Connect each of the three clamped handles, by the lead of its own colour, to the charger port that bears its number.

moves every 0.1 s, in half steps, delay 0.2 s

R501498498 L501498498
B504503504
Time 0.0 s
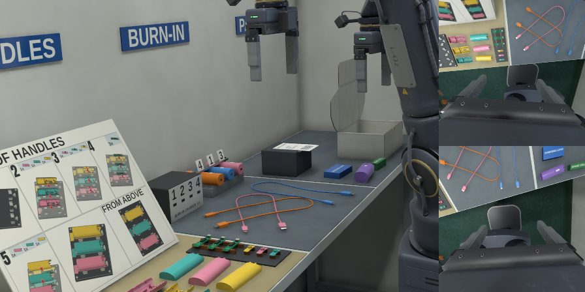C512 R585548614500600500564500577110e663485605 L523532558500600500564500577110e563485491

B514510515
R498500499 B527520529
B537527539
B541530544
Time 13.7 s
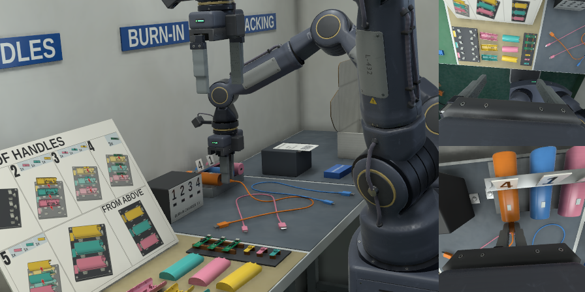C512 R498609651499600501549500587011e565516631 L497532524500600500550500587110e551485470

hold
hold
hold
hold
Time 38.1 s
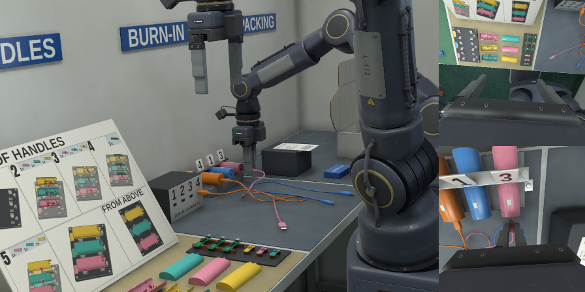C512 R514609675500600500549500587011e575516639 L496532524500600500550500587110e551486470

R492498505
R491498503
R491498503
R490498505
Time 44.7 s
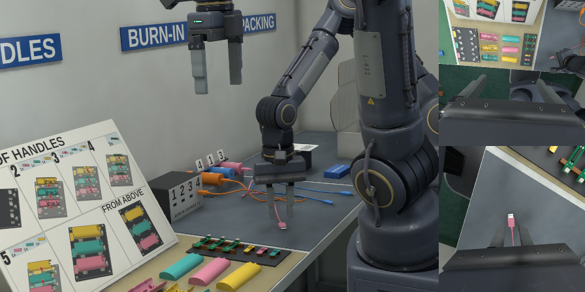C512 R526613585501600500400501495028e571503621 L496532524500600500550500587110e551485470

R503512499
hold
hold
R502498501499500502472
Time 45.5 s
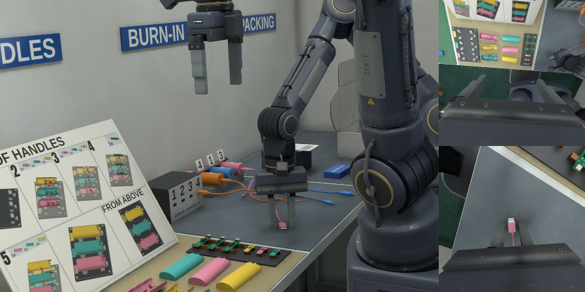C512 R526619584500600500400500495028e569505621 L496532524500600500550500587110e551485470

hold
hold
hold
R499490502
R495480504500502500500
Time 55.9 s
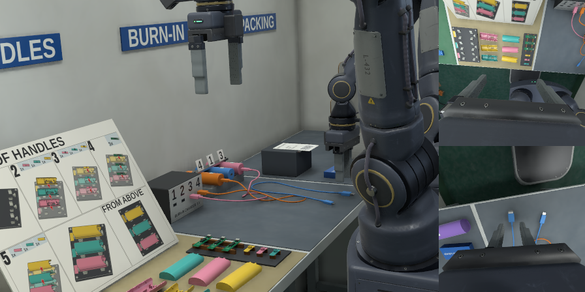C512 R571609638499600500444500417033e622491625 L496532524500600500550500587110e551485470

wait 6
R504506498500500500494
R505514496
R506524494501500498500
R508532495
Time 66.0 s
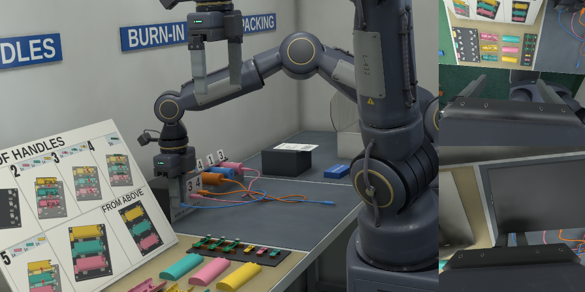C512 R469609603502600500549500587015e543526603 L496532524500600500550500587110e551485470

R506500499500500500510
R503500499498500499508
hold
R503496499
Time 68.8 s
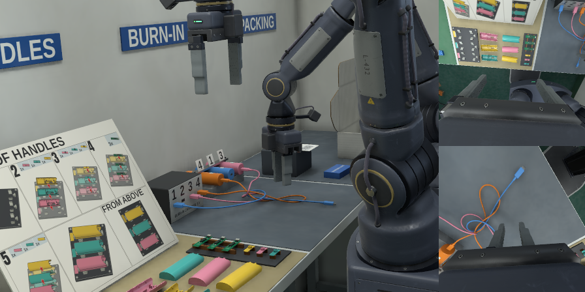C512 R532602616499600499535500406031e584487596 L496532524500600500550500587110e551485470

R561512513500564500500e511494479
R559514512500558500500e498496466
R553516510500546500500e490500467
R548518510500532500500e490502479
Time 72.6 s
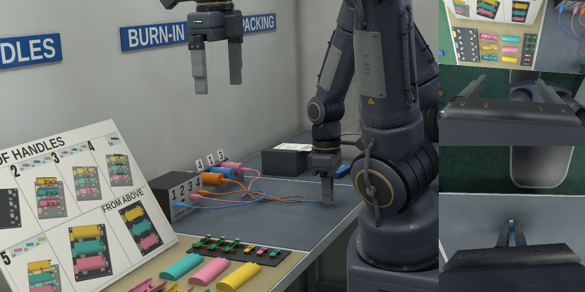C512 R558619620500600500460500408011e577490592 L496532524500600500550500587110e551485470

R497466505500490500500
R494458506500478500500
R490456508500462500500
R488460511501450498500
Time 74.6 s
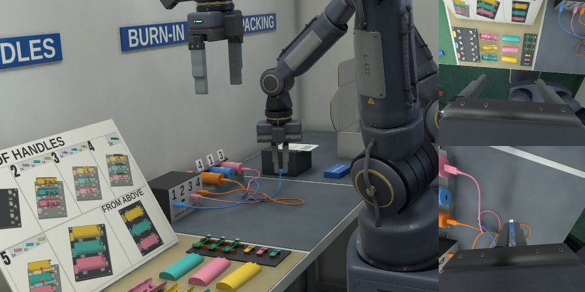C512 R532602642501600503599500484011e581492610 L496532524500600500550500587110e551485470

R464498529502434501500
R464498529502434501500
R464500529502436501500
R464500529502434501500
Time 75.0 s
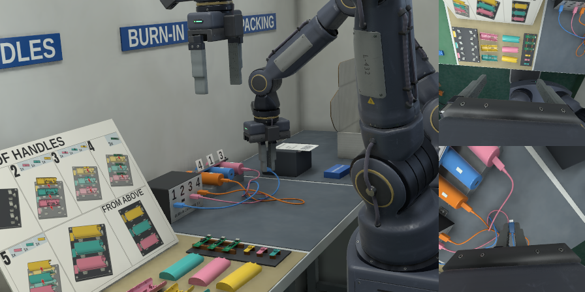C512 R524602648499600504595500533011e578496616 L496532524500600500550500587110e551485470

R465500528502438501500
R465504528501446503500
R464518527499464502500
R465528525500482500500
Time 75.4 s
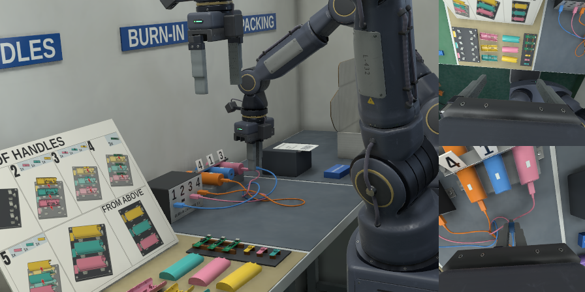C512 R515603656496600503564500577011e575501623 L496532524500600500550500587110e551485470

R475526517
R489516510
R496506502
R498502499
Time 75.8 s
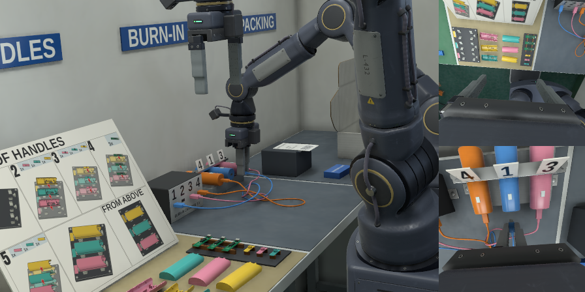C512 R508608661496600502549500587011e570509628 L496532524500600500550500587110e551485470

hold
hold
hold
hold
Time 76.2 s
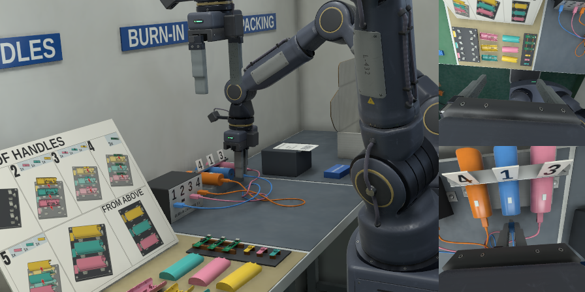C512 R507609662495600502549500587011e569510628 L496532524500600500550500587110e551485470

hold
R501498503
R498498503500498500500
R495500504
R494500506
R494498506
R494498506
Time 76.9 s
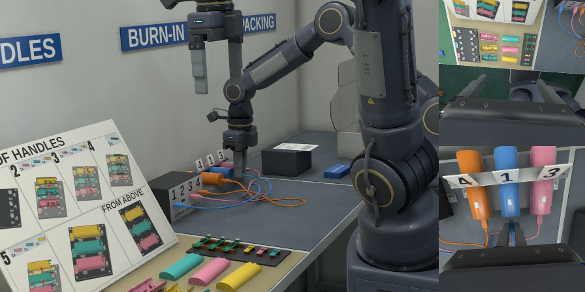C512 R506609662496600502549500587011e568511628 L496532524500600500550500587110e551485470

R492498505
R492498505
R490498505
R487498508
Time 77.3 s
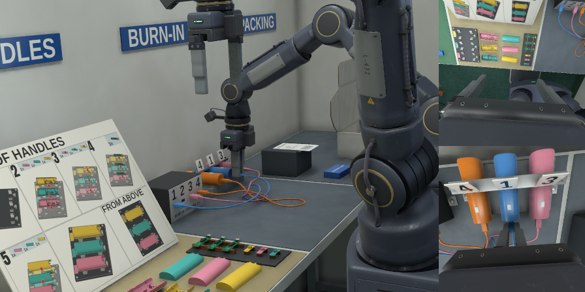C512 R505609664496600502549500587011e567512629 L496532524500600500550500587110e551485470

R485498509502500504500
R481500511
R479500515
R480500513
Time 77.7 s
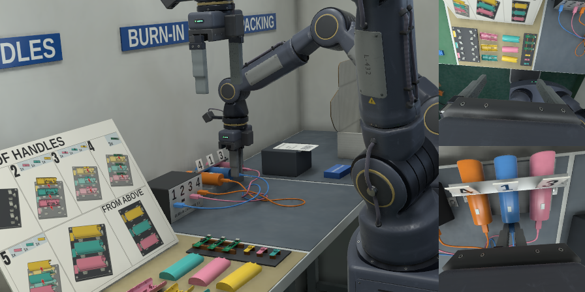C512 R504609664497600501549500587011e566514629 L497532524500600500550500587110e551485470

R476500515
R499500502501500503500
R499500502504500505500
hold
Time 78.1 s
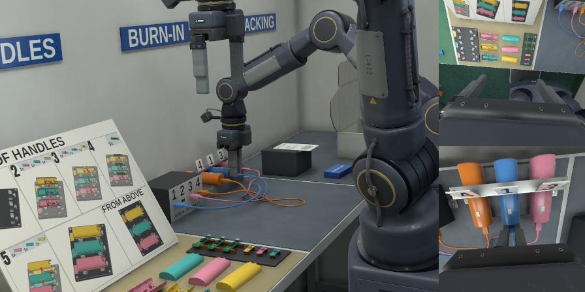C512 R503609664498600501549500587011e564516630 L497532524500600500550500587110e551485470

hold
hold
hold
R497498501502500504500
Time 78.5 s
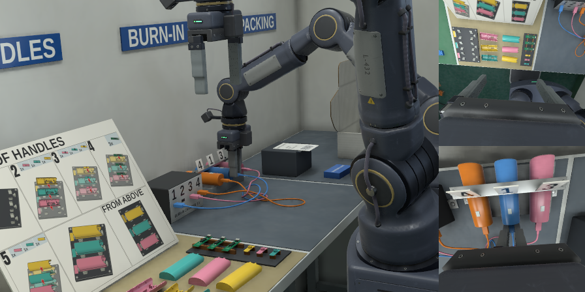C512 R503609664497600502549500587011e565514629 L496532524500600500550500587110e551485470

R500498500
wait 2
R503498499
R504498498
hold
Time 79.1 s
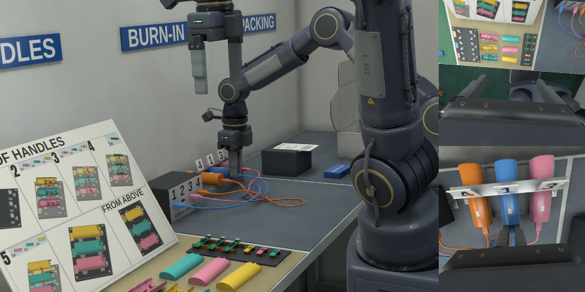C512 R503609664496600502549500587011e566513629 L496532524500600500550500587110e551485470

hold
R504498498500500500510
R503498499500500500508
hold
R503496499
R503486499
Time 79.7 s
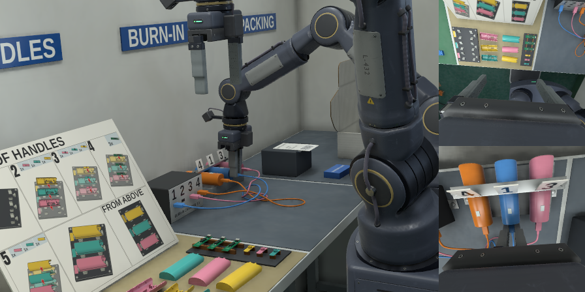C512 R503609664495600503549500587011e566513629 L496532524500600500550500587110e551485470

R501472498500500500540
R506450494500500500540
R517432489498500499540
R539424480497500498540
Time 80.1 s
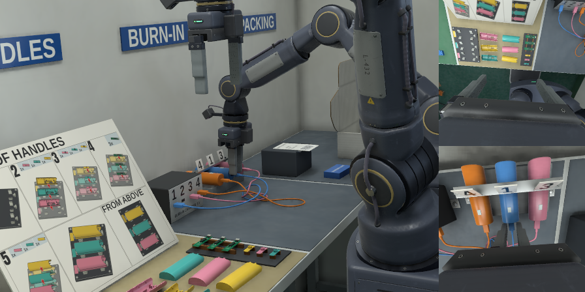C512 R503606664495600503549500587019e567512629 L496532524500600500550500587110e551485470

R557428470498500496540
R566434464498500496540
R568442461498500496540
R559454467498500496540
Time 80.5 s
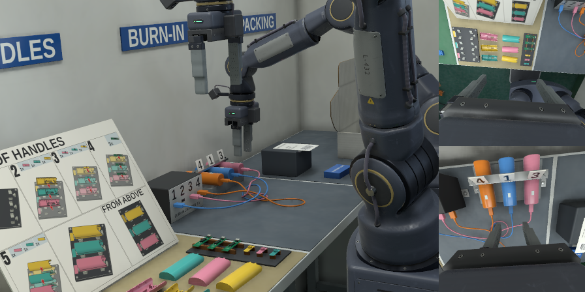C512 R511591660497600502549500587053e576502625 L496532524500600500550500587110e551485470

R547464476498500496540
R533476483498500496527
R521486490
R510494495
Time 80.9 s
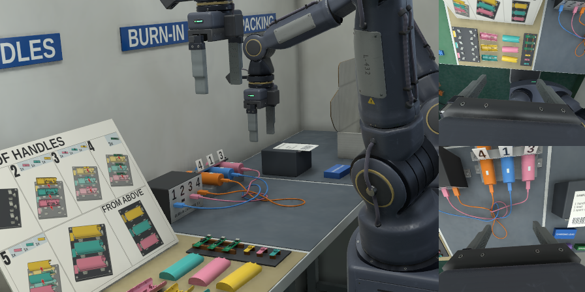C512 R522582654499600500549500587090e589493620 L496532524500600500550500587110e551485470

hold
R501498498
hold
hold
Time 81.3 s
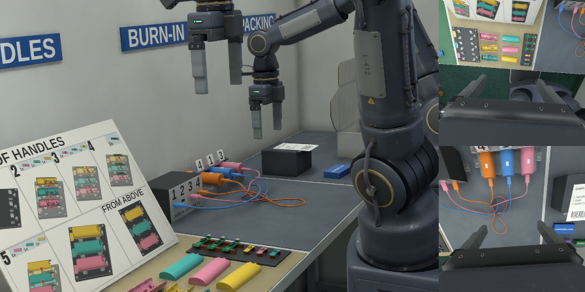C512 R526579652500600499549500587110e591492619 L496532524500600500550500587110e551485470

hold
hold
hold
hold
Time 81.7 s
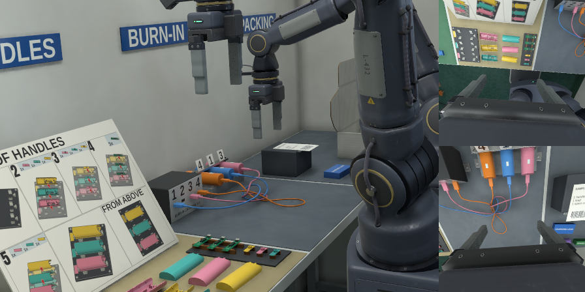C512 R525579652500600499549500587110e591492619 L496532524500600500550500587110e551485470

hold
hold
hold
hold
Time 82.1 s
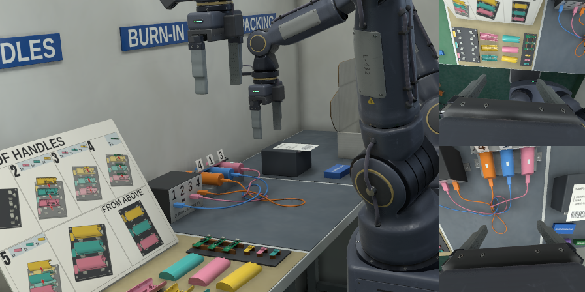C512 R525579652500600499549500587110e591492619 L496532524500600500550500587110e551485470

done
